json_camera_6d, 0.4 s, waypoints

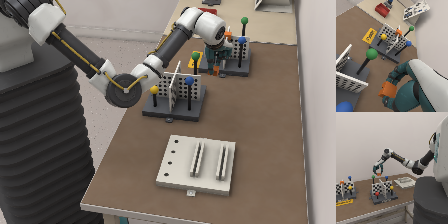R 154 -150 1411, 2 80 60, 38 -56 73, 26, tips 15 24 124, 24 65 126, 7 66 125, -10 43 56, -22 42 51. Base. Camera 901, -3 -80 -60
{"arm": {"position": [0.154, -0.150, 1.411], "rotation": [-0.926, -0.217, 0.310, 0.378, -0.565, 0.733], "gripper": 0.026, "thumb": [0.015, 0.024, 0.124], "index": [0.024, 0.065, 0.126], "middle": [0.007, 0.066, 0.125], "ring": [-0.010, 0.043, 0.056], "little": [-0.022, 0.042, 0.051]}, "base": [0.000, 0.000, 0.000]}

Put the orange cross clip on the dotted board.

{"arm": {"position": [0.065, -0.177, 1.404], "rotation": [-0.967, -0.162, 0.196, 0.254, -0.588, 0.768], "gripper": 0.011, "thumb": [0.018, 0.051, 0.116], "index": [0.022, 0.050, 0.121], "middle": [0.006, 0.055, 0.121], "ring": [-0.010, 0.043, 0.056], "little": [-0.021, 0.041, 0.051]}, "base": [0.000, 0.000, 0.000]}
